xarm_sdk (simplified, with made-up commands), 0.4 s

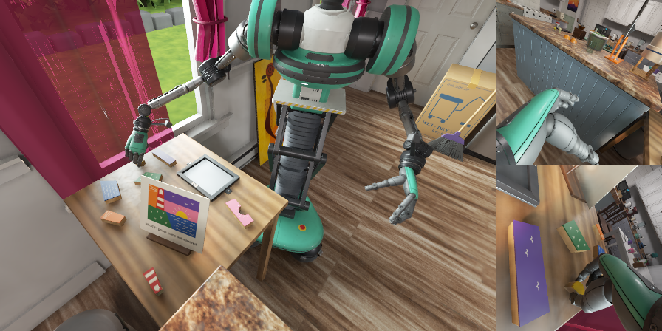R 320 -650 819, 13 -30 -94, 93 36 2, 8, tips 15 30 125, 15 63 126, 6 44 74, -10 40 66, -22 39 60. L 383 270 967, 41 -71 -57, -86 -51 2, 96, tips 15 12 123, 21 -106 124, 4 -106 125, -13 -107 122, -28 -104 102. Base. Camera 903 -26 1532, -69 -17 -70, -26 96 3
right.set_servo_cartesian([319.6, -649.8, 818.8, 179.0, 19.2, 110.8])
right.set_gripper_position(73)
right.move_thumb(15.0, 30.0, 124.9)
right.move_index(15.5, 62.8, 126.1)
right.move_middle(6.4, 43.7, 74.1)
right.move_ring(-10.0, 40.1, 65.9)
right.move_little(-21.6, 39.3, 59.7)
left.set_servo_cartesian([382.5, 269.8, 967.4, 178.1, -55.1, -57.5])
left.set_gripper_position(850)
left.move_thumb(15.0, 12.0, 123.1)
left.move_index(21.1, -105.6, 124.2)
left.move_middle(4.0, -106.2, 125.3)
left.move_ring(-12.6, -106.9, 121.5)
left.move_little(-28.1, -104.4, 102.2)
base.move(0.0, 0.0, 0.0)

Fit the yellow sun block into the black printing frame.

right.set_servo_cartesian([319.6, -650.0, 818.7, 179.0, 19.2, 110.9])
right.set_gripper_position(0)
right.move_thumb(17.1, 47.0, 119.2)
right.move_index(17.6, 46.8, 120.1)
right.move_middle(6.4, 43.9, 69.5)
right.move_ring(-10.0, 40.1, 61.2)
right.move_little(-20.5, 40.4, 54.9)
left.set_servo_cartesian([382.7, 269.7, 967.4, 178.1, -55.1, -57.5])
base.move(0.0, -0.1, 0.0)
